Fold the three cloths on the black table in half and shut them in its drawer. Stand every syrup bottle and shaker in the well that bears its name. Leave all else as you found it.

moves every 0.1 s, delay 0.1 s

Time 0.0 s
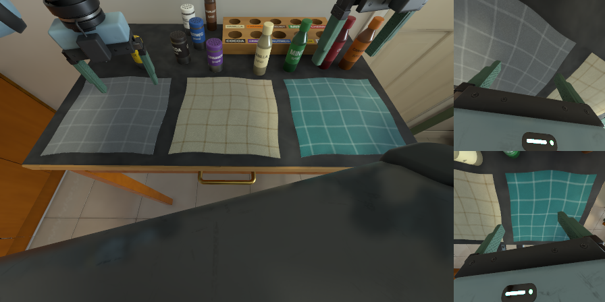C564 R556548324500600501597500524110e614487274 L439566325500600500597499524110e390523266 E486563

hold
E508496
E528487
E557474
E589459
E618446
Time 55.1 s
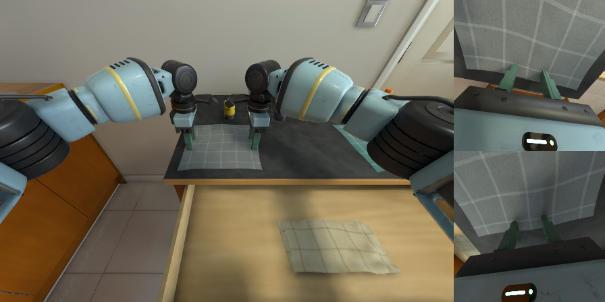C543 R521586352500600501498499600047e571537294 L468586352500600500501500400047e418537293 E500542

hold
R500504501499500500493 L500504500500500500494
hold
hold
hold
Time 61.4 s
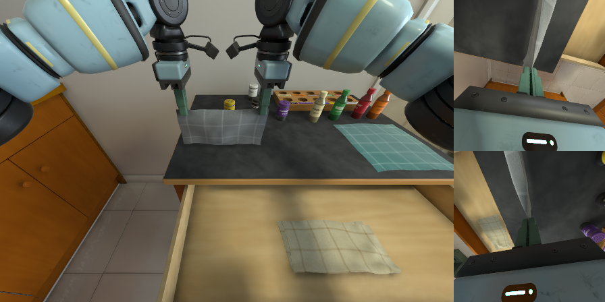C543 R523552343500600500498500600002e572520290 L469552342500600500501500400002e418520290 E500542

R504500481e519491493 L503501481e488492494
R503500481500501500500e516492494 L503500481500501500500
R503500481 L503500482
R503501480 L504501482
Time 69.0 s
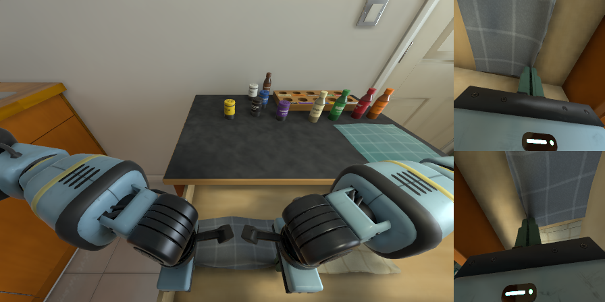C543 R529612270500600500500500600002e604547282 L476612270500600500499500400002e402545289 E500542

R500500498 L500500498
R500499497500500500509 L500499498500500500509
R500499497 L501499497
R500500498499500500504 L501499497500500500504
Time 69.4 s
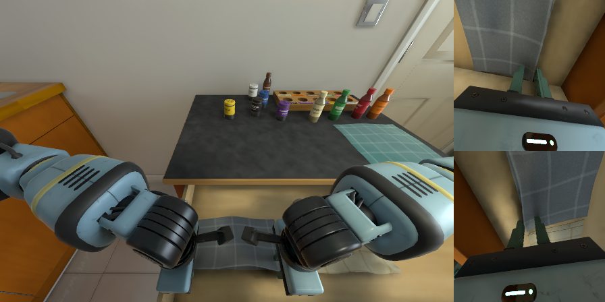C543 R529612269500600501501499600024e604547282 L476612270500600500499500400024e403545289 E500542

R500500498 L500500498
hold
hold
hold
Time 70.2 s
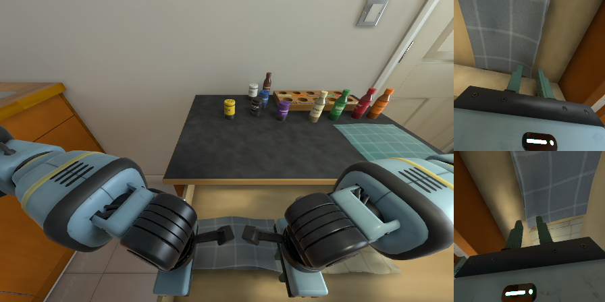C543 R529608269500600500501500600028e604545282 L477608269500600500499500400028e403543289 E500542

R501469505 L499469505
R500470507500500500510 L498469508500500500507e495477495
R501470509 L498470510e495479495
R501470511500500500505e502491497 L498470510500500500504e495483495
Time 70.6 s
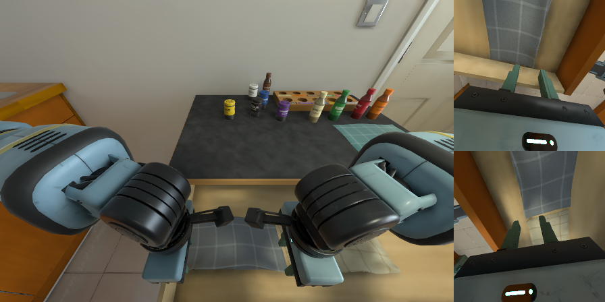C543 R529595271500600500501500600039e605538281 L476595272500600500500500400039e401536287 E500542

R501471511e501500499 L497471510e494485494
R501470511500500500505e501477494 L496470512500500500505
R502472511e502469492 L496472512
R503472513e502479493 L495472513500500500503
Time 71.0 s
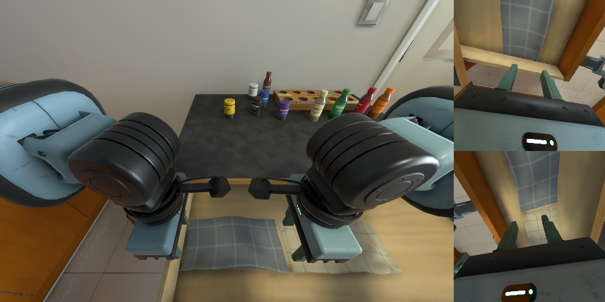C543 R530581276500600501501499600049e607532279 L475582276500600500500500400048e398528284 E500542

R505478516 L492478515
R507481520500500500504 L488481519
R508486522 L484486522
R510489523 L483489523500500500503
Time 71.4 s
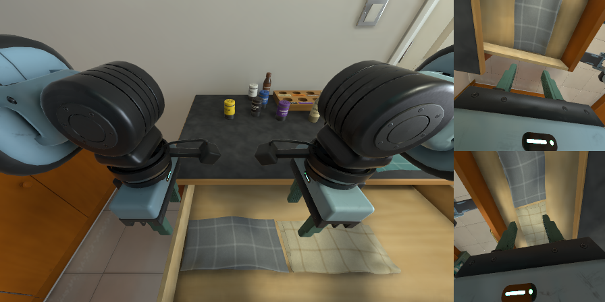C543 R532572283500600500501500600053e608526276 L470572283500600499500499400051e394524282 E500542

R511490524 L482490524
R511489524500500500503 L482490524
R510489524 L481490524
R510490524 L481490524500500501503
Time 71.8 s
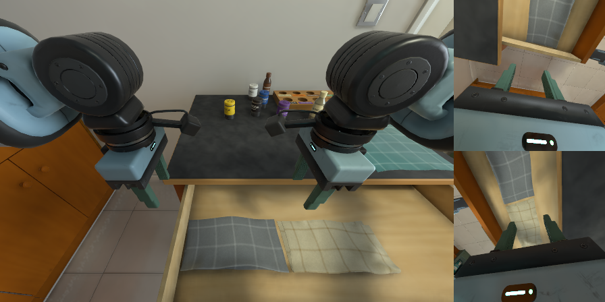C543 R537568293500600500501500600056e610526275 L463568294500600499500499400054e389525278 E500542

R510490524e501496498 L482490524
R511490524501500500503e499496499 L482490524
R511489524e499495499 L481489524
R510490523e499497500 L482489523
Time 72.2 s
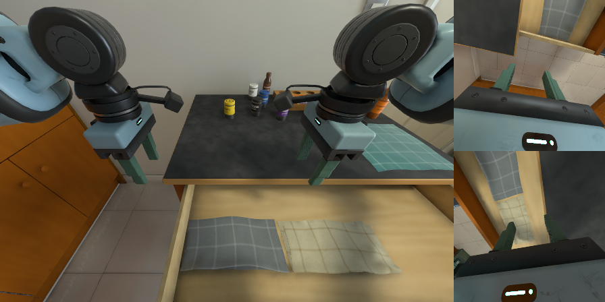C543 R541563304500600500500500600059e611525274 L455563304500600499500499400057e385525276 E500542

R508492519 L486492519
R505495513 L491495513501500500503
R502497507 L495498506
L498499502
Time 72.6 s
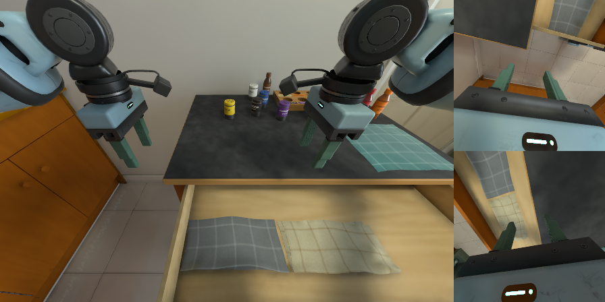C543 R544560311500600500501500600059e610524274 L449560311500600500499500400060e384525275 E500542

R500500500
hold
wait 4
B500499500
B500497500
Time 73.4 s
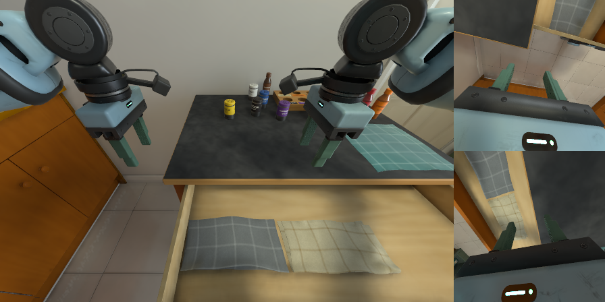C543 R544560311500600501500499600059e610524275 L449560312500600500500500400060e384525275 E500542

B500494500
B500491500
B500489500
B500486500
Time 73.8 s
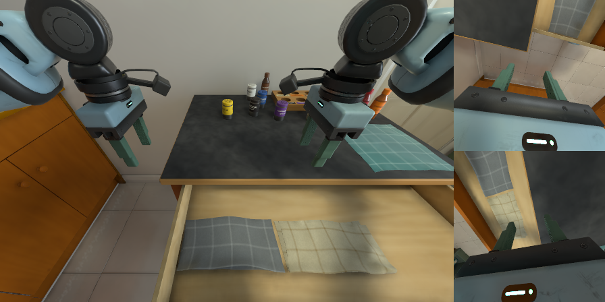C543 R544560311500600501501499600059e609524275 L449560312500600500499500400060e384525275 E500542

B500484500
B500482500
B500479500
B500477500
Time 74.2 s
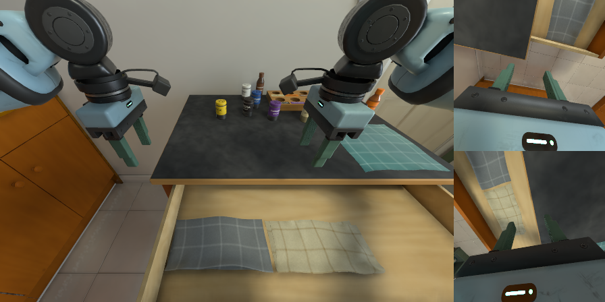C543 R544560311500600501500499600059e609524275 L449560312500600500500500400060e383525275 E500542

B500475500
B500473500
B500471500
B500470500
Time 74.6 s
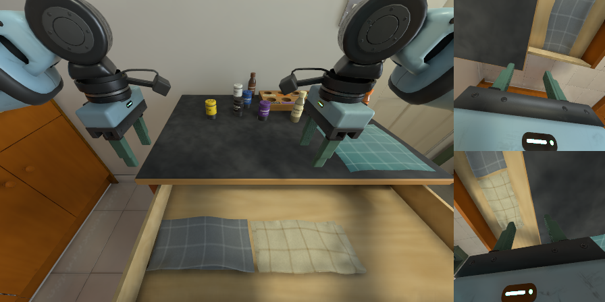C543 R544560311500600501500499600059e609524275 L449560312500600500500500400060e383525275 E500542

B500468499
B500466499
B500465500
B500464500
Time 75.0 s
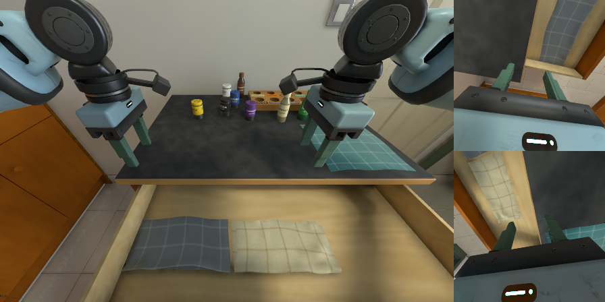C543 R544560311500600501500499600059e608524275 L449560312500600500500500400060e382525275 E500542

B500463500
B500462500
B500461500
B500460500
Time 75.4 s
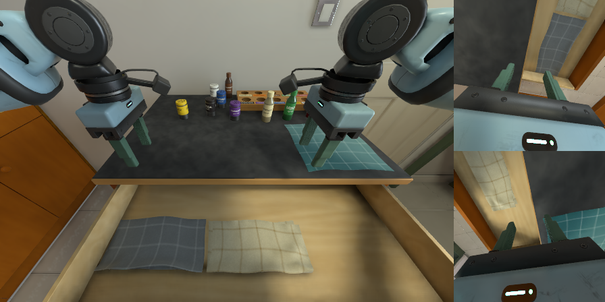C543 R544560311500600501500499600059e608524275 L449560312500600500500500400060e382525275 E500542

B500460500
B500460500
B500459500
B500459500
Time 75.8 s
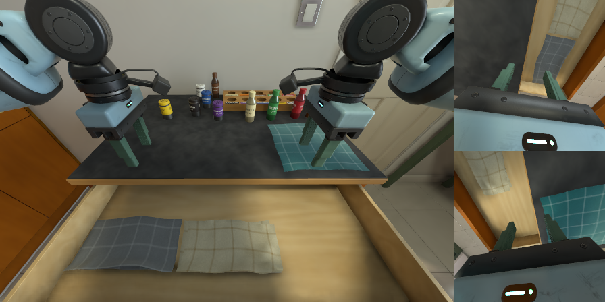C543 R544560311500600501500499600059e608524275 L449560312500600500500500400060e382525275 E500542

B500460499
B500461499
B501461500
B501461500
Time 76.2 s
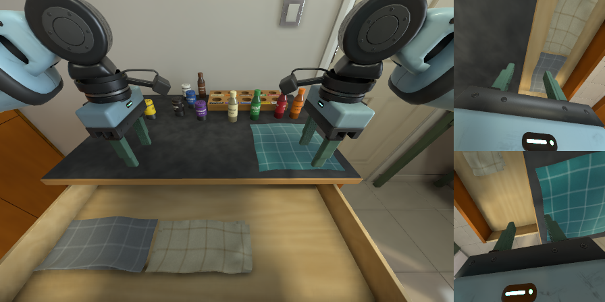C543 R544560311500600501500499600059e608524275 L449560312500600500500500400060e382525275 E500542

B500462500
B500464500
B500465500
B500466500
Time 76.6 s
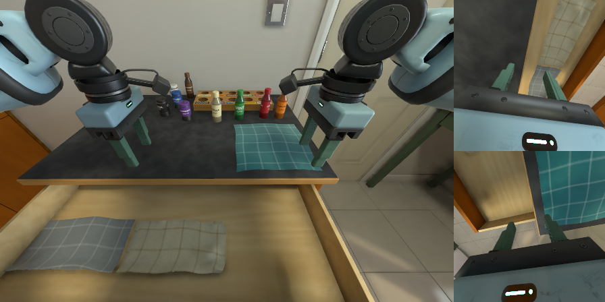C543 R544560311500600501500499600059e608524275 L449560312500600500500500400060e382525275 E500542

B500467500
B500469500
B500471500
B500473500
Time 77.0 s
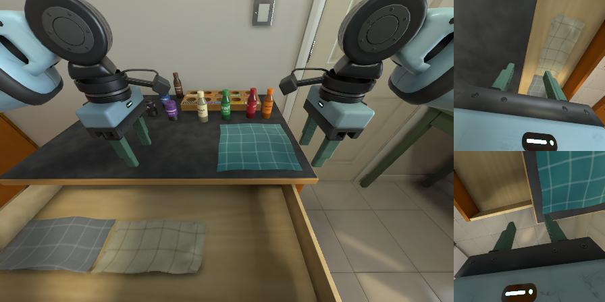C543 R544560311500600501500499600059e608524275 L449560312500600500500500400060e382525275 E500542

B500474500
B500476500
B500479499
B500481499
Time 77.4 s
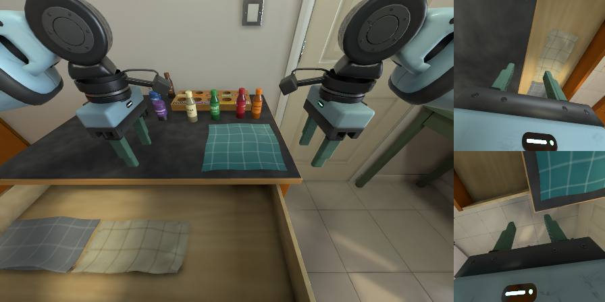C543 R544560311500600501500499600059e609524275 L449560312500600500500500400060e383525275 E500542

B500483500
B500486501
B500488500
B500491500
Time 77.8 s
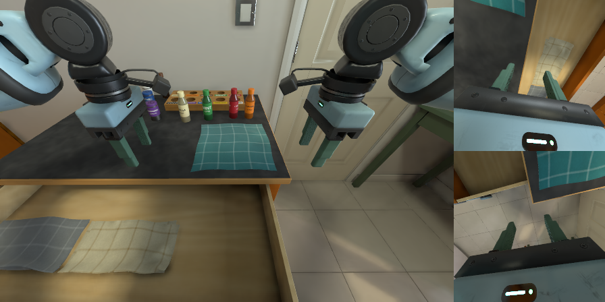C543 R544560311500600501500499600059e609524275 L449560312500600500500500400060e383525275 E500542

B500493500
B500495500
hold
hold
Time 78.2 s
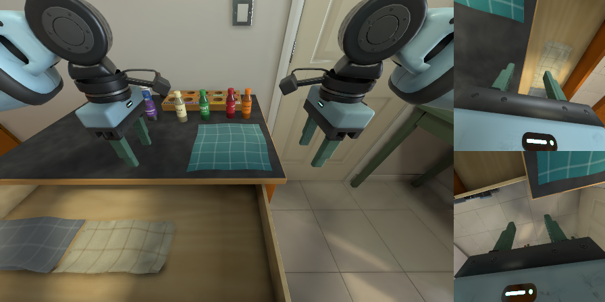C543 R544560311500600501500499600059e610524275 L449560312500600500500500400060e384525275 E500542

hold
hold
hold
R498502505 L504502505
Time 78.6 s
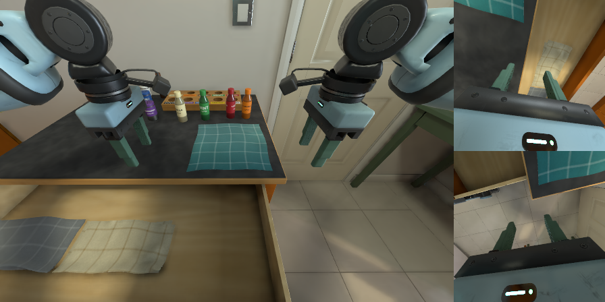C543 R544560311500600501500499600059e610524275 L449560312500600500500500400060e384525275 E500542

R495504511 L507504511
R492508519 L512508518
R490510525 L515510523
R488511527 L517511526
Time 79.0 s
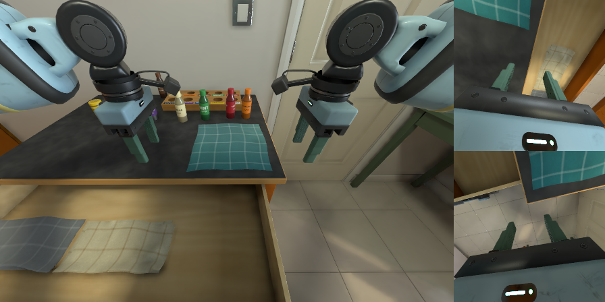C543 R542562317500600500500500600059e607525277 L453562317500600500499500400060e388526278 E500542

R488511527500499500500 L517511527500499500500
R488511527 L517511526
R488511527e480502511 L517510526e524501512
R488510527e479500510 L517510526
